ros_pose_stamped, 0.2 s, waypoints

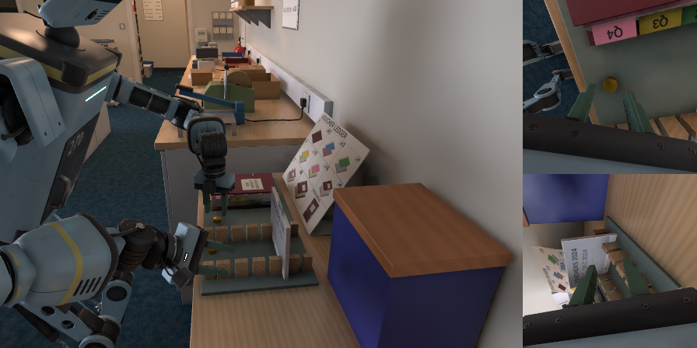R 455 -299 115, 81 32 -49, -36 -38 -85, 40. L 439 25 52, 0 0 -100, 90 -43 0, 44. Base. Camera 445 -911 591, 13 90 -41, 99 -14 1
right_pose: {position: {x: 0.4550, y: -0.2989, z: 0.1150}, orientation: {x: -0.763, y: 0.402, z: -0.328, w: 0.385}}
right_gripper: {position: 0.0396}
left_pose: {position: {x: 0.4393, y: 0.0247, z: 0.0522}, orientation: {x: 0.845, y: 0.535, z: 0.000, w: 0.002}}
left_gripper: {position: 0.0444}
base: {forward: 0.0000, left: 0.0000, turn_left: 0.000}

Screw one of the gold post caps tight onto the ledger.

right_pose: {position: {x: 0.4552, y: -0.2989, z: 0.1151}, orientation: {x: -0.763, y: 0.402, z: -0.328, w: 0.385}}
left_pose: {position: {x: 0.4398, y: 0.0267, z: 0.0359}, orientation: {x: 0.845, y: 0.535, z: -0.001, w: 0.001}}
